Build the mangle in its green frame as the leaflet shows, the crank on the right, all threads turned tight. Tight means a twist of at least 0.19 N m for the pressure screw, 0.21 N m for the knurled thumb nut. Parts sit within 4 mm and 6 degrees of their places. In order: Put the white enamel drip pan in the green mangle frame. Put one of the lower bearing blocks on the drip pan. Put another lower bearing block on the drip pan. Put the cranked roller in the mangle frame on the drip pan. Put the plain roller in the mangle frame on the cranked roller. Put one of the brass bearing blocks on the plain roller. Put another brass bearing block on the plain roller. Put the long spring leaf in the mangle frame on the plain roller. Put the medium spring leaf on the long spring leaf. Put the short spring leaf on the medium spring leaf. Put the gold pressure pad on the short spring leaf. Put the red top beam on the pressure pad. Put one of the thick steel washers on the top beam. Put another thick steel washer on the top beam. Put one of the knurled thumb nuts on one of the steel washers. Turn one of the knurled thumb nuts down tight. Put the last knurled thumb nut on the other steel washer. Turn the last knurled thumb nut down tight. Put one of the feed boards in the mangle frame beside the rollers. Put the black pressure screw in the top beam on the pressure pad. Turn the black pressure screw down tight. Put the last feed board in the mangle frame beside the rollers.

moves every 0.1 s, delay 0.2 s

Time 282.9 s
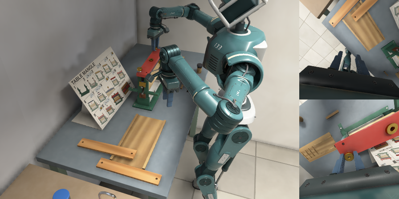C537 R507675609497600500446498416027e566636656 L517663462500600500474500597040e556630402

R500500500500518500500
R500500500499538500500
R500500500499548500500
R500500500499551500500
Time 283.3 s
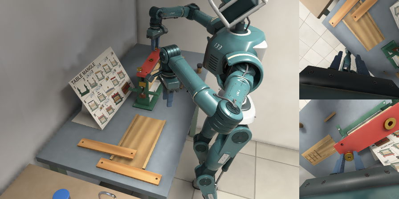C537 R507675609497600500431497428027e566636656 L517663462500600500474500597040e556630402

R500500500499551500500
R500500501500552500500e502497501
R501500501500552500500
R501500501500551501500
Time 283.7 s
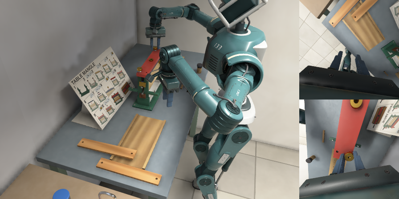C537 R507675609497600499400497495027e566636656 L517663462500600500474500597040e556630402

R501500501500552501500
R501499500500551500500
R501499500500551500500
R501499500499552500500e501496500
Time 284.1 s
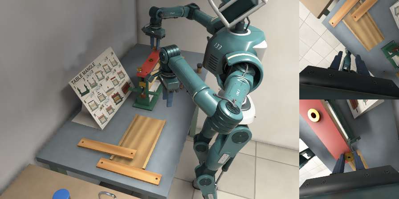C537 R507675609496600500425497566027e566635656 L517663462500600500474500597040e556630402

R502499500499552500500
R502499500499552500500
R502499500500551500500
R502499500500551500500
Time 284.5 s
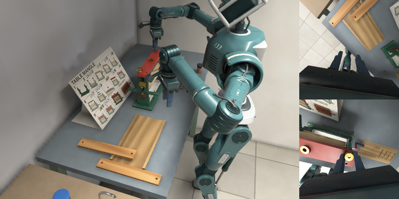C537 R507675609496600500493500600027e566635656 L517663462500600500474500597040e556630402

R501499500499552500500
R501499500499551500500
R501499499499551500500e502496501
R501499499499551500500
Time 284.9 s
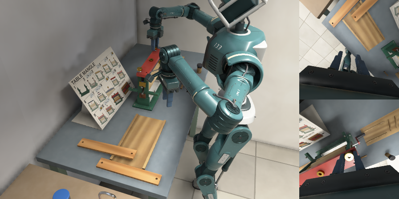C537 R507675610496600500564502577027e566635656 L517663462500600500474500597040e556630402

R501499500499541500500
R501500500500527500500
R501500501500519500500
R501500501500517500500
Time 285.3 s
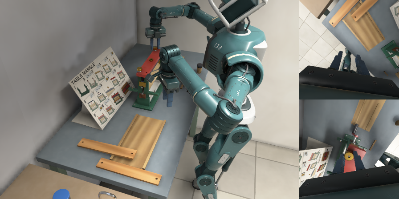C537 R507674609496600500597503522027e567634656 L517663462500600500474500597040e556630402

R500500500500499500500
hold
hold
hold
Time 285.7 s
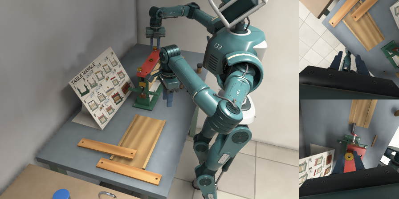C537 R507674609496600500599503512027e566634656 L517663462500600500474500597040e556630402

hold
R501500500500507500500
R501500500500514500500
R500500500500518500500
R500500501500519500500
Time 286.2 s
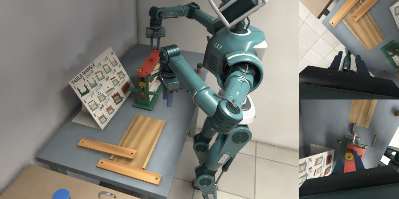C537 R507675609496600500600504507027e566634656 L517663462500600500474500597040e556630402

R500500500500519500500
R501500500500517500500
R501500500500511500500
hold
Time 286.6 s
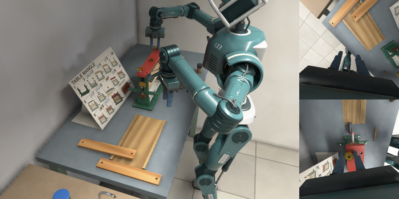C537 R507675609497600500598503480027e566634656 L517663462500600500474500597040e556630402

hold
R501500500500500500513
hold
hold
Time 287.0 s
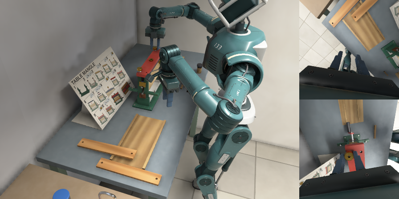C537 R507675609497600500596503474027e566634656 L517663462500600500474500597040e556630402

hold
R499499500 L499501500500499500536
R500493500 L494506498500493500500
R500486500 L488511495500486500500
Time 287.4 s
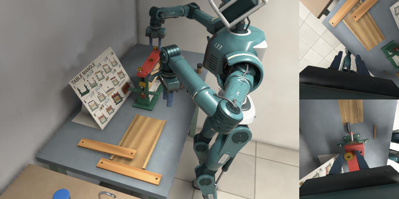C537 R507675609497600500596503474040e566634656 L517663462499600500474500597040e556630402

R502477499500496500500 L482517493501478500500
R505471498500491500500 L477522491501472501500
R510478498500481500500 L475524490501470501500
R513491498500473500500 L476522491501470501500
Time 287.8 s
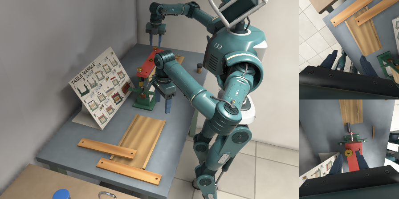C537 R508667609496600500598504478040e566633656 L511668460500600501450499587075e556632402

R514497498500469499500e509497504 L478521492500470501500
R515498497500468499500 L478521492500470501500
R516498496500468500500 L475524490500469501500
R516499497500469500500 L472526489500470502500
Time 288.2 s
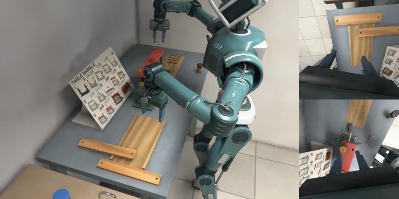C537 R514663608497600500598503519040e568631657 L501678456498600501417498556076e554634402

R516499497500468499500 L472526489500470502500e492504505
R516499497500468499500 L474525489500470502500e490502506
R516499497500469499500 L475523490500470501500
R515498497500469499500 L474524490500470501500
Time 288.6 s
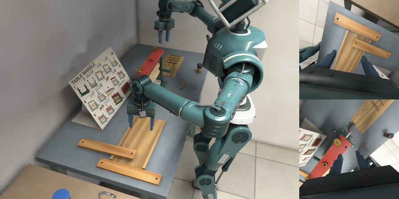C537 R521662606497600499578503562040e572631658 L489689452497600500401497513076e550637404

R512499498500474499500 L473526490500470502500
R509499498500481500500 L472526489500470502500
R505499499500490500500 L475523490500470501500
R502500500 L477522491499470501500
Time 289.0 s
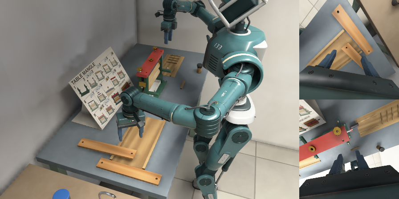C537 R526662605498600499546501589040e574632659 L477700447496600499406496467076e545640408

L477522491499470501500
L476522491499470501500
L476523490499470501500
L477524491499471501500
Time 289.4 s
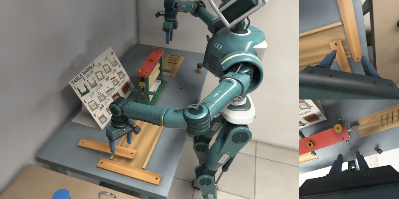C537 R527662605498600499541501591040e575632660 L467710443497600497430495429076e538644414

L482525493499478501500
L487525495499485501500
L493522497500492501500
L498517499500498501500
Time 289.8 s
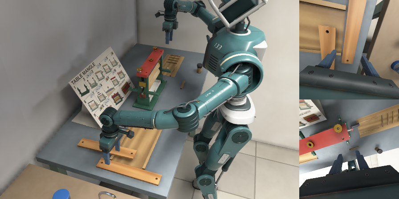C537 R527662605498600499541501591040e575632660 L458721440498600494462494408076e530649422

L500509500
L500503500
hold
L500500500
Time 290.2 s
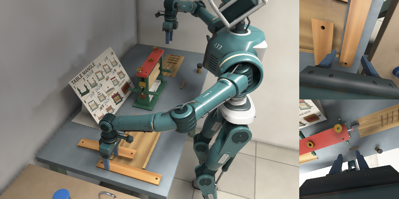C537 R527662605498600499541501591040e575632660 L457727439497600494466494406076e529652425

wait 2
L507500498500500500490
L514501496
L521502493
L526503491e519494478
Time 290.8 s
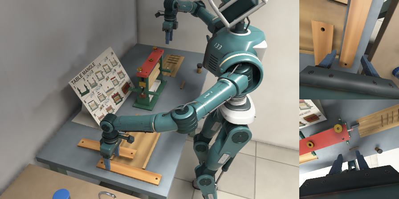C537 R527662605498600499541501591040e575632660 L459727439497600494466493406071e530652424

L528503490
L527503491
L522508492
L516513494
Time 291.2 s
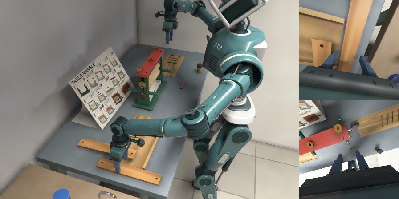C537 R527662605498600499541501591040e575632660 L470728435497600494466493406066e538650415

L508514497
L503512499
L500509500
L500506500
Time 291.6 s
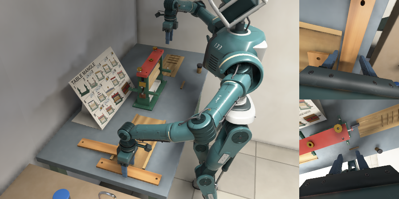C537 R527662605498600499541501591040e575632660 L475733432497600494466494406066e543651411

L500503500
hold
hold
L500503500500500500474
hold
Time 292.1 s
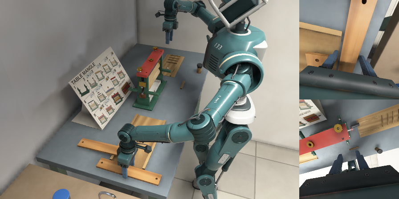C537 R528662605498600499541501591040e575632660 L475735433497600495466494406066e542652411

hold
hold
hold
hold
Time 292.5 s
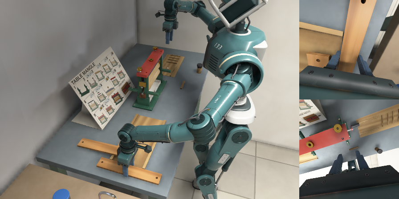C537 R528662605498600499541501591040e575632660 L476735433497600495465495406052e542652411

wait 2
L500495499
L500485500500500500500
L500469501
L501456502
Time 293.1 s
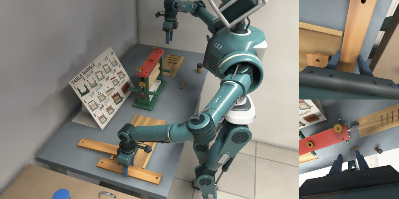C537 R527662605498600499541501591040e575632660 L476735433497600495466494406051e542652411

L502447502
L504441503
L506439504
L507439505e505480495
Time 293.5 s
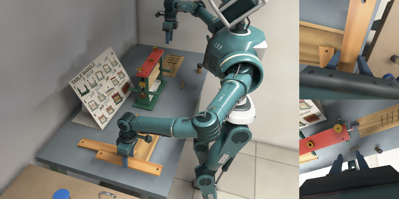C537 R527662605498600499541501591040e575632660 L476717433497600495465495406051e546646408

L506439505e504480498
L506439505e502483499
L507438505e499484501
L506440504e497483503
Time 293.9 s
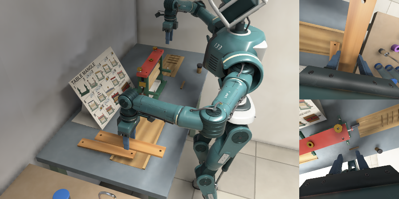C537 R527662605498600499541501591040e575632660 L479691435497600495465494406051e548638405

L505451504e496483504
L504464503e495490504
L502479502e496494503
hold
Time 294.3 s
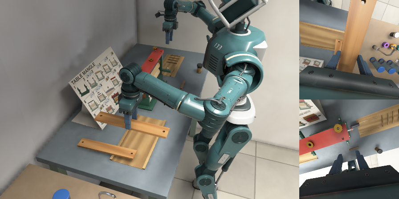C537 R527662605498600499541501591040e575632660 L482666437497600495465495406051e548631406

hold
hold
B500500499
B500501493
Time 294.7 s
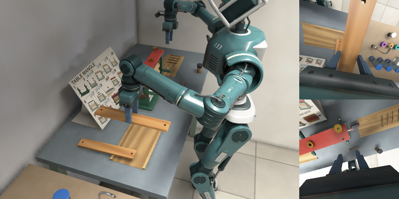C537 R527662605498600499541501591040e575632660 L482661437497600495465494406051e547629407

B500503480
B500506465
B500508451
B500510441
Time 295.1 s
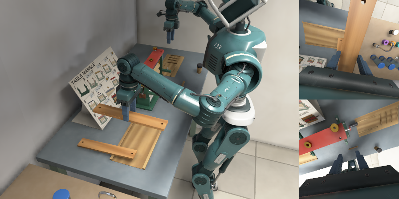C537 R530662607498600500545501589040e578632660 L479661441497600495462495408051e544629408

B501511433
B501512430
B500512428
B500511429
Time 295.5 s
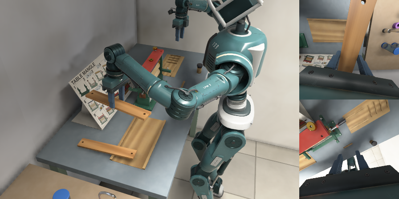C537 R546662616498600500561501579040e601632659 L464661462496600496445495417051e524629416

B501510433
B501510440
B500508451
B500506463
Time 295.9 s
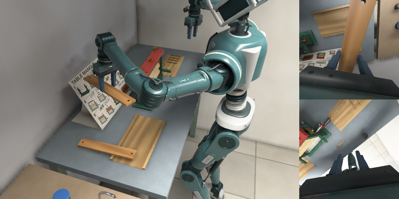C537 R565662622498600500576502565040e628632652 L453661488496600497429494430051e501629431

B500504477
hold
hold
hold
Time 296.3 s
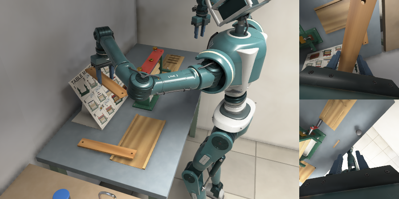C537 R574662623498600501582502557040e642632645 L450661501495600497422494437051e490629442

hold
hold
hold
L502500501
L514500505500503500500
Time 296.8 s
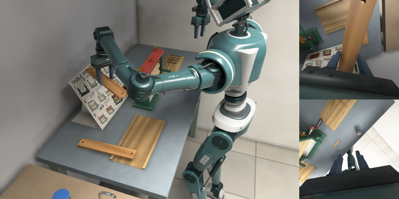C537 R574662623498600501582501558040e642632646 L450661501495600497423494437051e490629442

L528499510499506501500
L542499516499509502500
L552499520499512502500
L557500523499513501500
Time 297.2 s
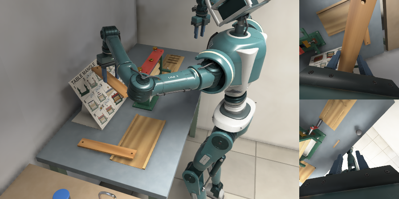C537 R574662623498600501582501558040e642632645 L458661504494600497419493442051e491629441

L557500525499513501500
L554500529499513501500e491492522
L551500534499514501500e489486531
L548500540499514501500e489478540
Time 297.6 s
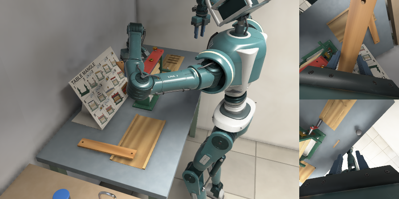C537 R574662623498600501582501558040e642632645 L482661513490599497410489458051e490629442

L545499545499513501500e489478549
L542499548500513502500e492481558
L540500548500513502500
L539500549500513502500
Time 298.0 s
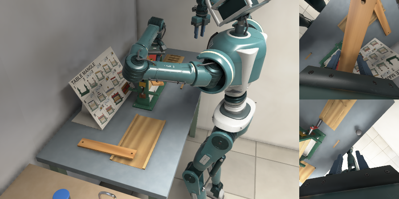C537 R574662623498600501582501558040e642632645 L503661531487599497404486477051e485621459

L538501550500513502500
L534507552501513502500
L527516552501514502500
L516527551501514502500
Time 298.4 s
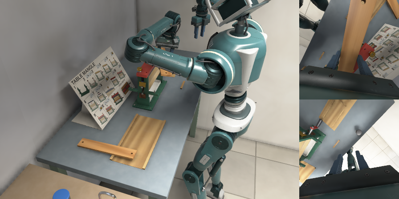C537 R574662623498600501582501558040e642632645 L519662552483599499402483497051e486616487

L507535550501514502500
L500540547501514502500
L497543546501513502500
L495543541501512502500
